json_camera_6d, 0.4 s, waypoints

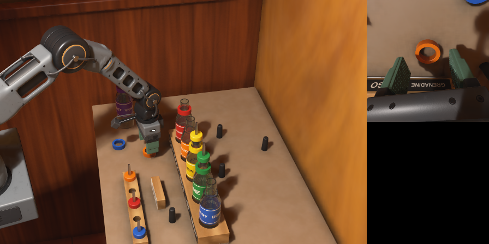R -111 66 1718, 0 78 62, -36 -58 73, 64. Base. Camera 1178, 0 -78 -63
{"arm": {"position": [-0.111, 0.066, 1.718], "rotation": [-0.933, 0.228, -0.280, -0.360, -0.582, 0.729], "gripper": 0.064}, "base": [0.000, 0.000, 0.000]}

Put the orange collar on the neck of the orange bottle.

{"arm": {"position": [-0.110, 0.081, 1.731], "rotation": [-0.933, 0.228, -0.280, -0.361, -0.582, 0.729], "gripper": 0.064}, "base": [0.000, 0.000, 0.000]}
